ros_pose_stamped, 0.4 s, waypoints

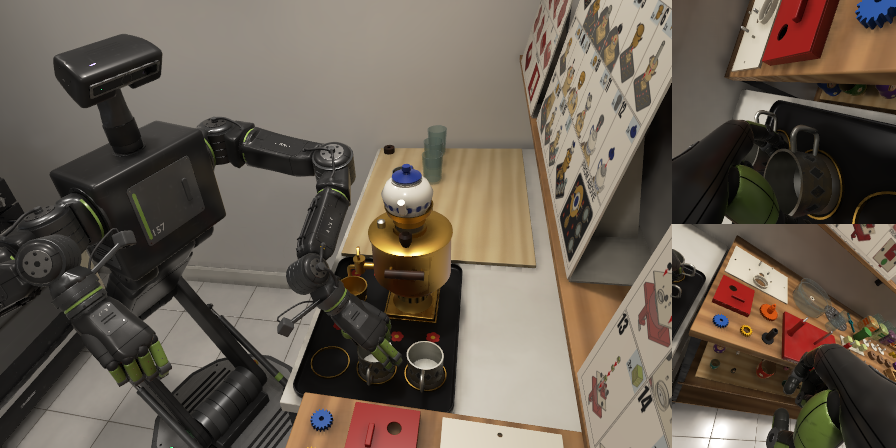R 392 -301 256, 0 0 -100, 100 0 0, 8, tips 17 31 106, 18 64 108, 7 43 74, -10 41 66, -22 39 60. L 573 36 56, 4 33 -94, -98 18 2, 78, tips 15 0 124, 24 -93 126, 6 -93 126, -10 -40 62, -22 -40 56. Base. Camera 959 -502 827, -52 64 -56, 82 56 -12
right_pose: {position: {x: 0.3918, y: -0.3008, z: 0.2565}, orientation: {x: -0.706, y: -0.708, z: 0.001, w: 0.001}}
right_gripper: {position: 0.0075}
right_thumb: {thumb_x: 0.0175, thumb_y: 0.0308, thumb_z: 0.1062}
right_index: {index_x: 0.0176, index_y: 0.0636, index_z: 0.1078}
right_middle: {middle_x: 0.0066, middle_y: 0.0430, middle_z: 0.0739}
right_ring: {ring_x: -0.0102, ring_y: 0.0405, ring_z: 0.0661}
right_little: {little_x: -0.0217, little_y: 0.0388, little_z: 0.0595}
left_pose: {position: {x: 0.5734, y: 0.0360, z: 0.0559}, orientation: {x: -0.632, y: 0.756, z: 0.115, w: 0.125}}
left_gripper: {position: 0.0778}
left_thumb: {thumb_x: 0.0150, thumb_y: -0.0002, thumb_z: 0.1245}
left_index: {index_x: 0.0240, index_y: -0.0928, index_z: 0.1256}
left_middle: {middle_x: 0.0064, middle_y: -0.0932, middle_z: 0.1256}
left_ring: {ring_x: -0.0097, ring_y: -0.0402, ring_z: 0.0620}
left_little: {little_x: -0.0217, little_y: -0.0397, little_z: 0.0562}
base: {forward: 0.0000, left: 0.0000, turn_left: 0.000}

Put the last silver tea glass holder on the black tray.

right_pose: {position: {x: 0.3917, y: -0.3006, z: 0.2566}, orientation: {x: -0.706, y: -0.708, z: 0.001, w: 0.001}}
right_gripper: {position: 0.0077}
right_thumb: {thumb_x: 0.0168, thumb_y: 0.0307, thumb_z: 0.1069}
right_index: {index_x: 0.0176, index_y: 0.0635, index_z: 0.1077}
right_middle: {middle_x: 0.0066, middle_y: 0.0430, middle_z: 0.0741}
right_ring: {ring_x: -0.0102, ring_y: 0.0406, ring_z: 0.0663}
right_little: {little_x: -0.0215, little_y: 0.0388, little_z: 0.0595}
left_pose: {position: {x: 0.5740, y: 0.0365, z: 0.0642}, orientation: {x: -0.632, y: 0.756, z: 0.115, w: 0.125}}
left_gripper: {position: 0.0771}
left_thumb: {thumb_x: 0.0150, thumb_y: -0.0007, thumb_z: 0.1245}
left_index: {index_x: 0.0240, index_y: -0.0933, index_z: 0.1256}
left_middle: {middle_x: 0.0064, middle_y: -0.0934, middle_z: 0.1256}
left_ring: {ring_x: -0.0097, ring_y: -0.0402, ring_z: 0.0653}
left_little: {little_x: -0.0217, little_y: -0.0395, little_z: 0.0584}
